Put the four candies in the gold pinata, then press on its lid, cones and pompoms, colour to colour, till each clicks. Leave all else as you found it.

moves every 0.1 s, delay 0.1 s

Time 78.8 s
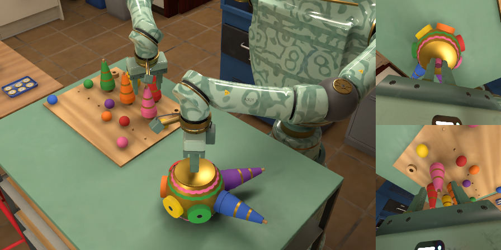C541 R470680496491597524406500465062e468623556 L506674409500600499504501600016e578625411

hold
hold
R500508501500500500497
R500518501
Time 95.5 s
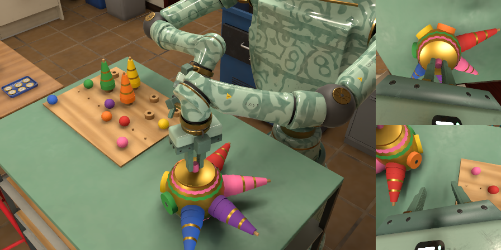C541 R494681461464579451409482538062e475649549 L506675409499600501592501539016e578630412

R451493548527496495500 L501498501500524500500
R453493549525496493500 L500498500500523500500
R456493551524494492500 L500498500500522500500
R459494554524491490500 L501498501499520500500
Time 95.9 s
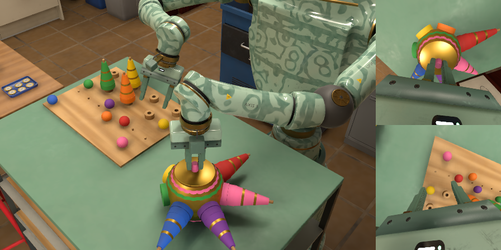C541 R473679482471594483406475524062e471635561 L506675409499600501600501504016e578631413

R461495556524488487500 L501498501499517500500
R464496555522487485500 L501499500500514500500
R471498548518488486500 L501501500500508500500
R477501539514491489500 L501502500
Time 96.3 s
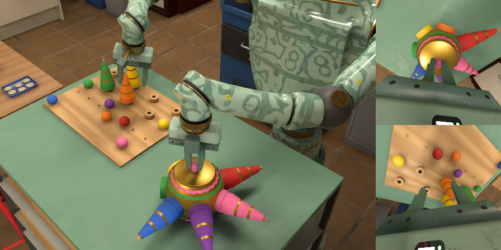C541 R456677505489598513401488500062e471628570 L506675410499600501597501477016e577632413

R487509523508495494500 L501503500
R495515508504498498500
R499512501
R500504500500500500500
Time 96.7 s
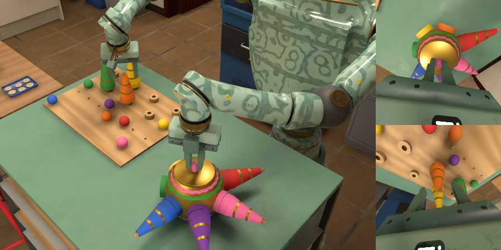C541 R450681515497597526400500490062e472628571 L506675410499600500597501475016e577632414

hold
hold
R501509500500500500497
R501518500
